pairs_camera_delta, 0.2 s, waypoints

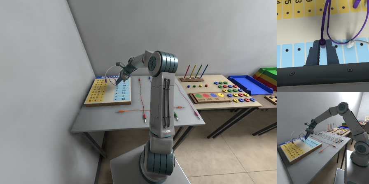R -181 -83 792, -65 58 48, -7 -68 73, 12. Base. Head -23 43. Camera 587, 0 -73 -68

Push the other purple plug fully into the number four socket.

position x=-3 y=+2 z=+1 rotation rx=-0.1 ry=+0.1 rz=+0.0 grip=-12 | base forward=+0 left=+0 turn_left=+0.0
